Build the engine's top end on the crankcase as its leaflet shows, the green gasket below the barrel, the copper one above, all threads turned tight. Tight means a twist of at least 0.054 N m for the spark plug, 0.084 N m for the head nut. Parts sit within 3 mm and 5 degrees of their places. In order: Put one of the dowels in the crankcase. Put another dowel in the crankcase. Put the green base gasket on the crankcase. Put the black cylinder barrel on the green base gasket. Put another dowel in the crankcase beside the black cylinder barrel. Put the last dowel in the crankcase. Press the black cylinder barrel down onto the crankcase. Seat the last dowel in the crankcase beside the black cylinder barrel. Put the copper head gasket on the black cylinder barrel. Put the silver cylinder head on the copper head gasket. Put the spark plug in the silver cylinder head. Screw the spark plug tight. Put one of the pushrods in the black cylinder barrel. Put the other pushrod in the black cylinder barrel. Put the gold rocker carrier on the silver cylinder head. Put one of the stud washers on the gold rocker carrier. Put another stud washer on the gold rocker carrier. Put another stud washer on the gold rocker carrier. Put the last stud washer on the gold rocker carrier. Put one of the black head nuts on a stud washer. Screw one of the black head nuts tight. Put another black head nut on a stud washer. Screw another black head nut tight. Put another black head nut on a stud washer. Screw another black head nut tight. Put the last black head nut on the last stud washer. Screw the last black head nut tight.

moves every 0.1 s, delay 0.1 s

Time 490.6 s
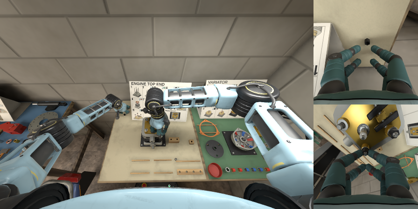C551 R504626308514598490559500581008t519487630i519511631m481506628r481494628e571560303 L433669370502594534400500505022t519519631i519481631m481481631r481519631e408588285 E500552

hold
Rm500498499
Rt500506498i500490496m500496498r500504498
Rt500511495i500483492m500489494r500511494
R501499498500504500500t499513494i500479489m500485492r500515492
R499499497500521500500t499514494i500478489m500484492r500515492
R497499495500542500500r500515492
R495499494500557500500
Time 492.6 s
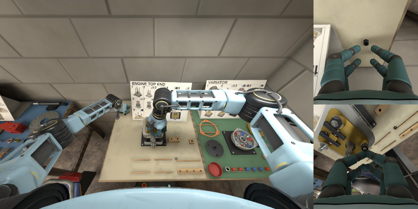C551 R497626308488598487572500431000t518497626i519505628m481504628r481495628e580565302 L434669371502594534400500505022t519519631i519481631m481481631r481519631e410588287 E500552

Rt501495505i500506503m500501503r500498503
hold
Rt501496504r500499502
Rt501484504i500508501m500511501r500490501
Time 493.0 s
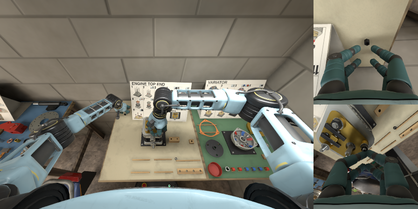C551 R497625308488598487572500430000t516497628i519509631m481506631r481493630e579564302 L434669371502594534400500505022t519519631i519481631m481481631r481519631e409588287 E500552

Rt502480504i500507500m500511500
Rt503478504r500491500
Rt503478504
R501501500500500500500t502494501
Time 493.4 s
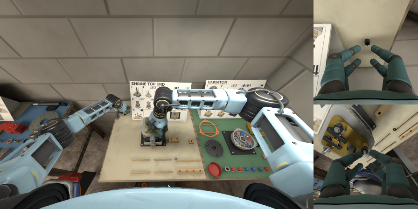C551 R497626309488599488572500430019t517481631i519516631m481515631r481485631e579564301 L434669371502594534400500505022t519519631i519481631m481481631r481519631e409588286 E500552

R500498496t501504500
Rt500508499
Rt500507499
hold
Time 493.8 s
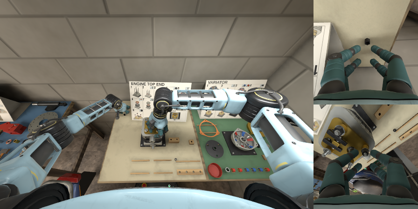C551 R497626308488599488572500430023t519478632i519518631m481517631r481483631e579564300 L433669370502594534400500505022t519519631i519481631m481481631r481519631e408588285 E500552

hold
hold
hold
hold
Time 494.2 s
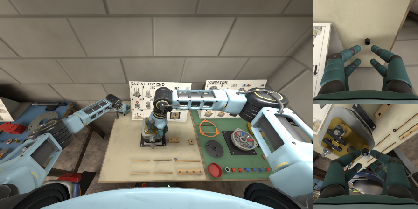C551 R497626308488599488571500430020t519482631i519518631m481517631r481482631e578564300 L433669370502594534400500505022t519519631i519481631m481481631r481519631e408588285 E500552

R503500497500482500500t500501500i500499500
R505500496500463500500t500506500i500494500m500494500r500505500
R507500496500449500500
R507499497500447500500t500506500r500505500
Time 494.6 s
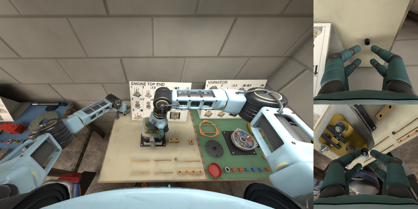C551 R498626307490599486582500443017t519483631i519517631m481517631r481483631e578564301 L433669370502594534400500505022t519519631i519481631m481481631r481519631e408588285 E500552

R506499497500461500500t500500499i500496500m500495500r500505500
Rt500504498i500495498m500495498r500504498
R502500498500492500500t500509496i500487494m500489495r500510495
Rt500514494i500482490m500484491r500516491
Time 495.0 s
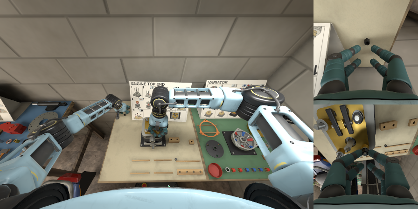C551 R500626307498599483599500487011t519486631i519512632m481510631r481489631e576563301 L433669370502594534400500505022t519519631i519481631m481481631r481519631e408588285 E500552

Rt500514494i500482491m500485492
Ri500482491r500512494
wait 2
Rt500520490i500471483m500478486r500522487
Rt500529482i500460469m500467473r500533474
R500499499500509500500t499530482i500460468m500466472r500534473
R498499500500526500500
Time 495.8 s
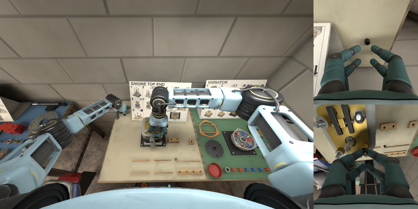C551 R500626307498598483599500489006t519488630i519510630m481504628r481495628e575563301 L433669370502594534400500505022t519519631i519481631m481481631r481519631e408588285 E500552

R497499500500538500500i500460467
R496499501500542500500
R497499500500534500500
hold
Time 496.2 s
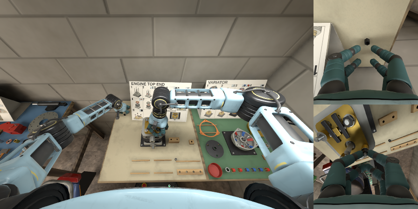C551 R498626307493598484590500456006t517488630i519510630m481504628r481495627e577564301 L433669370502594534400500505022t519519631i519481631m481481631r481519631e408588284 E500552

hold
hold
R500499498501502500500t503529482i499460468
hold
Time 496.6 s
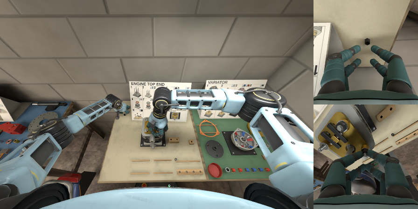C551 R498626307490598485581499442006t516488630i519510630m481504628r481495627e578564300 L433669370502594534400500505022t519519631i519481631m481481631r481519631e408588284 E500552

hold
hold
R501499499t502523488i499467478m500473481r500526482
Rt501508497i500488495m500490495r500510495
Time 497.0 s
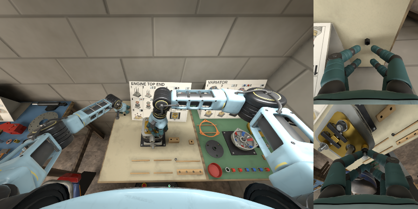C551 R497626307490599486581500441007t517488630i519510630m481504628r481495627e578564300 L433669370502594534400500505022t519519631i519481631m481481631r481519631e408588285 E500552

Rt499499500i500501500m500501500r500499500
Rt499497500i500503500m500503500r500497500
Rt500497500i500503500m500503500r500497500
hold
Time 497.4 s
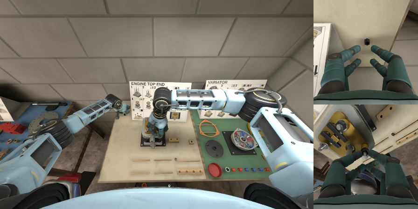C551 R498626307490599486581500441011t516485631i519513631m481507629r481493628e578564301 L433669370502594534400500505022t519519631i519481631m481481631r481519631e408588285 E500552

Rt500499500
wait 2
Ri500501499m500504500r500498500
Rt501500500i500502500m500506501r500495501
Rt502500500m500507502r500494502
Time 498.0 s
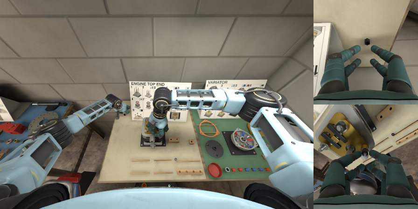C551 R498626307490599486580500441015t516483631i519515630m481510629r481490628e578564300 L433669370502594534400500505022t519519631i519481631m481481631r481519631e408588285 E500552

Rt502499500i500502501m500506502r500494502
Rr500496502
hold
Rr500498501
hold
Rm500501500
hold
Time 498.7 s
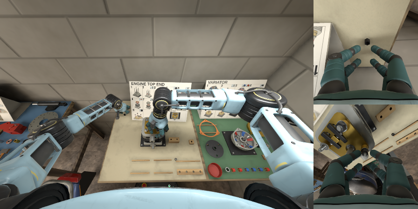C551 R498626307490599486580500441018t518482631i519517631m481517631r481483631e578564300 L433669370502594534400500505022t519519631i519481631m481481631r481519631e408588285 E500552

L500502499500499500500
L498507499500497500500
L498511499500496500500
L498513499
L499512499
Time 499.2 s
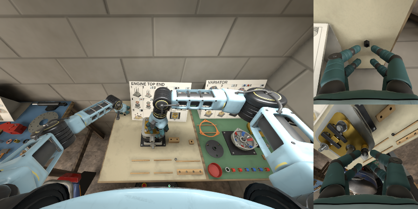C551 R498626307490599486580500441018t518482631i519517631m481517631r481483631e578564300 L433672370501594534400500502022t519519631i519481631m481481631r481519631e409589285 E500552

hold
hold
hold
Lt500495500i500505500m500505500r500495500
hold
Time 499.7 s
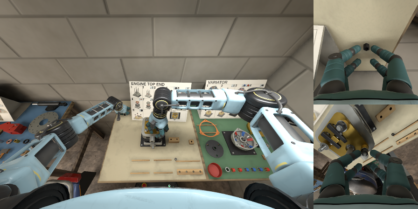C551 R498626307490599486580500441018t518482631i519517631m481517631r481483631e578564301 L433674370501594534400500501021t519519631i519481631m481481631r481519631e411590285 E500552

Lm500505500r500495500
Lt500495500i500506500m500505500r500495500
Lt500495500i500506499m500505500r500495500
Li500507499
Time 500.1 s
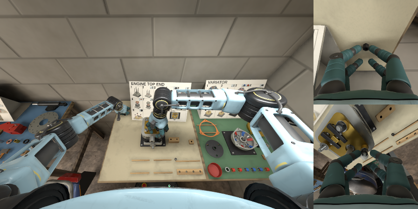C551 R497626308490599486580500441019t518482631i519517631m481517631r481483631e578564301 L433674371501594534400500501015t519514631i519483632m481486631r481514631e411590286 E500552

Lt500499500i500504499m500502500r500499500
Lt500497499i500509497m500505498r500495498
Lt500494497i500514495m500509496r500491496
Lt500492496i500516493m500511494r500489494
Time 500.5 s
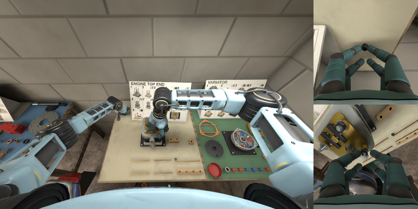C551 R497626308490599486580500441019t518482631i519517631m481517631r481483631e578564301 L433674371501594534400500501011t519511631i519484632m481490631r481510631e411590286 E500552

R500499499 Li500514494
Lt500492496i500515494m500508496r500492496
Li500514495r500492497
hold
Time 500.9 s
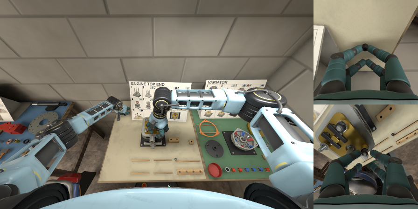C551 R498626308490599486580500441019t518482631i519517631m481517631r481483631e578564301 L433675370501594534400500501008t519510630i519486631m481494629r481506629e411590285 E500552

hold
R500491499 L500488499
R500482499500499500500t500499500i500502500m500501500r500498500 L501474498
R504476495499495500500 L504455497500501500500t500493498i500512496m500506498r500494498
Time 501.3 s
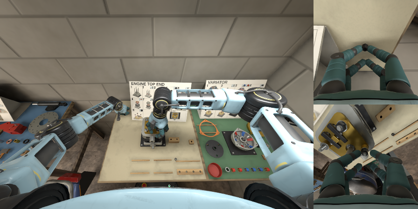C551 R498626307490599486580500441019t518482631i519517631m481517631r481483631e578564301 L432674370500594534400500501008t519510630i519486631m481494629r481506629e411590285 E500552

R510476490498490501500 L509443494500502500500t500494498i500511496m500505498r500495498
R521484481498481501500 L519436487500504500500t500493498i500512496m500506498r500494498
R531494474497472501500 L530436479500506500500t500491497i500513495m500508497r500493497e477479497
R538502469496466500500 L542441470500507500500i500514494m500509496r500492496
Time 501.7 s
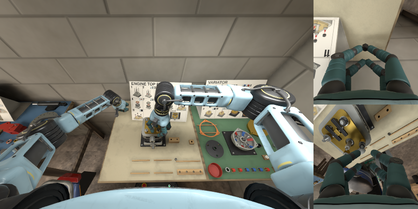C551 R500618305491598484586500449021t518481631i519519631m481518631r481481631e581561300 L435658369501594534400500503008t519511631i519486631m481493629r481506629e403585283 E500552

R541505466495463500500 L550448464499507500500t500491496i500514495
R541505466495462500500 L554453460499507500500
R541506465495461500500 L555455459499507500500
R540507465495461499500e522499487 L556455459499507499500
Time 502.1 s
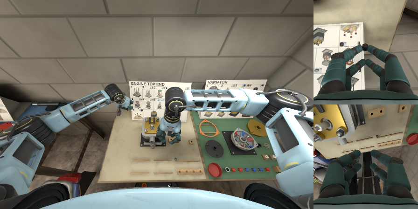C551 R513619295498598478599499486021t518481631i519519631m481518631r481481631e590561296 L449640359503594534401499511008t519510631i519486631m481494629r481506629e397580283 E500552

R539511466495461499500e519498488 L556455458499507499500
R533524472495461499500 L556456457499507499500
R526539479495462498500 L555459456499507500500
R517554488496464498500 L551465456499506500500
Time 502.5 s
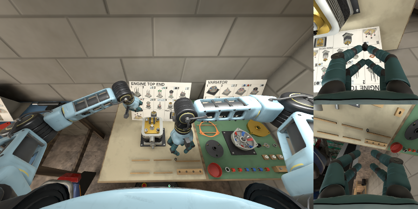C551 R525623284508596475595499530021t518481631i519519631m481518631r481481631e596561292 L468625345506594534402500518008t519510631i519486632m481494629r481506629e400578286 E500552

R509565495496466498500 L545474460500505500500
R504571499497469498500 L532492470
R501573501498471498500 L518507483e511503505
R500568501499476499500 L507512492t500493497i500513495m500506497r500494497
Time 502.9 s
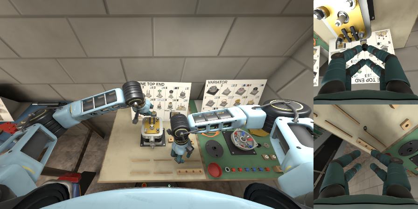C551 R530643282521595475576500565021t518481631i519519631m481518631r481481631e591569293 L482617333508594534403500524008t519510631i519486632m481494629r481506629e407578291 E500552

R500561501500481499500 Lt500496499i500509497m500502499r500498499
R500548501501488500500 Lt500497499i500508498m500501500r500499500
R500536500
R500521500501498501500 Li500507497m500502499
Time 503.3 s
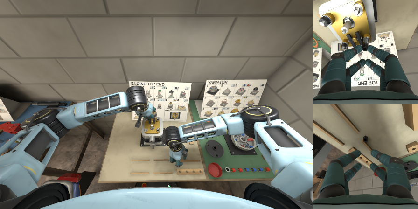C551 R531663283528594479559500581021t518481631i519519631m481518631r481481631e583578294 L485620331508594533403500524009t519511631i519486632m481493630r481506630e408579291 E500552

R500510499 Li500507497r500498499
hold
hold
hold
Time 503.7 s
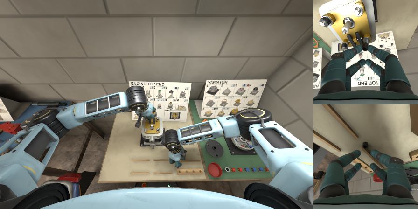C551 R530669283528594480557500582021t518481631i519519631m481518631r481481631e582581293 L484620331508594533403500524009t519511631i519486631m481493630r481507630e408579291 E500552

hold
hold
R499500500
L500500499
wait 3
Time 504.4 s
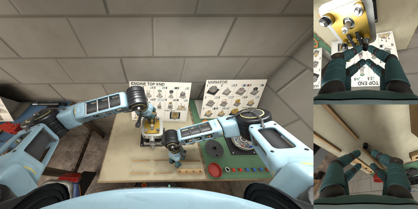C551 R530669283528594480558500582021t518481631i519519631m481518631r481481631e582581293 L484620331509594533403500524009t519511631i519486631m481493630r481507630e408579291 E500552

L498500499499500499500
L497501500499500498500
L497502500
L498503499
L499504499500500499500
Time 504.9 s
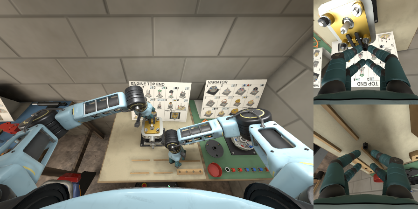C551 R530669283528594480558500582021t518481631i519519631m481518631r481481631e582581293 L484620331510594532403502524009t519511631i519486631m481493630r481507630e407579290 E500552

L500505498
L500506499
L501506499
L501506499
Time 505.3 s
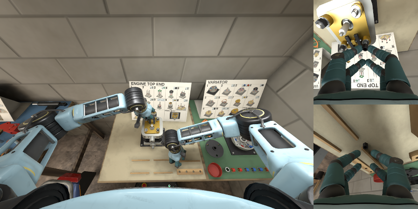C551 R530669283528594480558500582021t518481631i519519631m481518631r481481631e582581293 L484622331511594532403503524009t519511631i519486631m481493630r481507630e406580289 E500552

L501505498
hold
Lt500494497i500505498
Li500505499
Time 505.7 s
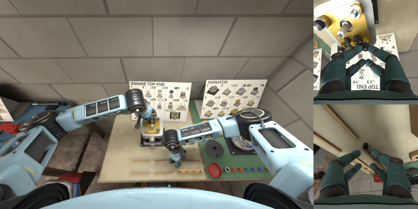C551 R530669283528594480558500582021t518481631i519519631m481518631r481481631e582581293 L484624331511594532403503524009t518511631i519486631m481493630r481507630e406580289 E500552

Lt500493497i500506498m500503498r500497498
Lt500492497i500508498m500505498r500495498
Lt500491497i500509497m500506498
L503500498500513500500t500488495i500514494m500511495r500489495
L505500497500535500500t500485494i500518492m500514493r500486493
L506500496500555500500t500485493i500518492r500486492
L507500494500567499500t500486494m500514493
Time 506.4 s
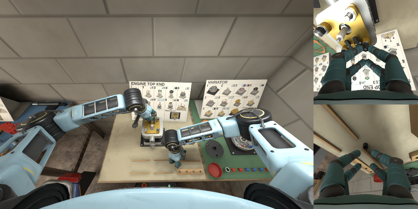C551 R530669283528594480558500582021t518481631i519519631m481518631r481481631e582581293 L485624331517594529411502545007t518511631i519488631m481494629r481505629e405580289 E500552

L506500492500572499500
L505500491500573499500
L503500491500573499500
L502500490500573499500
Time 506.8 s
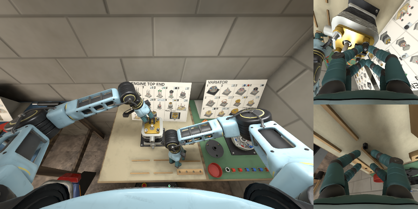C551 R530669283528594480558500582021t518481631i519519631m481518631r481481631e582581293 L487624328532594507470503596007t518511631i519488631m481494629r481505629e402576288 E500552

L500499490500574498500
L498500490500574499500
L496500491500574499500
L495500492500574499500
